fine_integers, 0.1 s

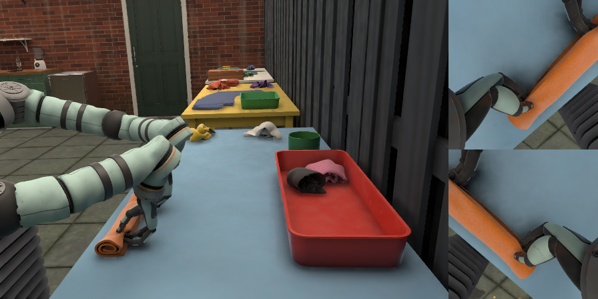R 509 -78 31, -85 0 -53, 53 0 -85, 8, tips 12 31 104, 18 50 105, 4 54 104. L 508 87 32, -85 0 -53, -53 0 85, 4, tips 14 -32 104, 18 -48 105, 4 -48 104. Base. Camera 780 -773 425, -6 96 -29, 100 5 -4
50852,-7804,3126,-16102,-16082,8902,778,1190,3119,10355,1768,4964,10521,387,5351,10430,50804,8711,3203,16043,-16145,-8928,395,1408,-3169,10385,1754,-4823,10496,385,-4826,10417,0,0,0

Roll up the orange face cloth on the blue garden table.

51198,-7782,2849,-16653,-16669,8281,640,1290,2920,10355,1768,4964,10421,386,5345,10417,51153,8695,2922,16712,-16689,-8238,300,1308,-3069,10386,1754,-4923,10496,385,-5026,10517,10,0,0
